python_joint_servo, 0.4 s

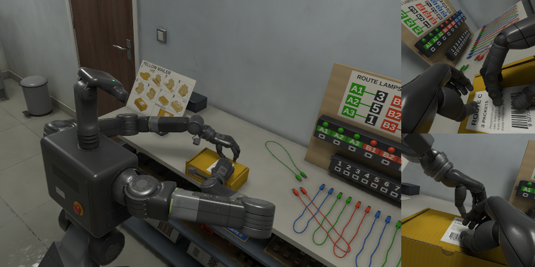R joints 98 65 -126 127 148 46 -37, 499 -175 941, 57 49 -67, 78 -7 62, 12, tips 15 36 123, 21 63 125, 4 63 125, -13 63 122, -28 65 109. L joints 77 4 -73 68 73 -38 -5, 579 -183 947, 18 -34 -92, -43 82 -38, 21, tips 15 -29 124, 21 -65 125, 4 -65 125, -12 -66 122, -28 -67 109. Torso joints 262. Base. Camera -419 -743 1805, 68 50 -54, 63 -78 7
right.servo_j([1.712, 1.129, -2.195, 2.214, 2.583, 0.805, -0.652])
right.gripper.move(0.012)
right.move_thumb(0.015, 0.036, 0.123)
right.move_index(0.021, 0.063, 0.125)
right.move_middle(0.004, 0.063, 0.125)
right.move_ring(-0.013, 0.063, 0.122)
right.move_little(-0.028, 0.065, 0.109)
left.servo_j([1.350, 0.069, -1.271, 1.181, 1.266, -0.672, -0.080])
left.gripper.move(0.021)
left.move_thumb(0.015, -0.029, 0.124)
left.move_index(0.021, -0.065, 0.125)
left.move_middle(0.004, -0.065, 0.125)
left.move_ring(-0.012, -0.066, 0.122)
left.move_little(-0.028, -0.067, 0.109)
torso.move(0.262)
base.move(0.000, 0.000, 0.000)

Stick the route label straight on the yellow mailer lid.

right.servo_j([1.706, 1.128, -2.200, 2.215, 2.584, 0.804, -0.653])
right.gripper.move(0.040)
right.move_thumb(0.010, 0.007, 0.126)
right.move_little(-0.028, 0.066, 0.109)
left.servo_j([1.343, 0.071, -1.275, 1.178, 1.264, -0.669, -0.085])
left.gripper.move(0.032)
left.move_thumb(0.014, -0.018, 0.126)
left.move_little(-0.028, -0.068, 0.109)
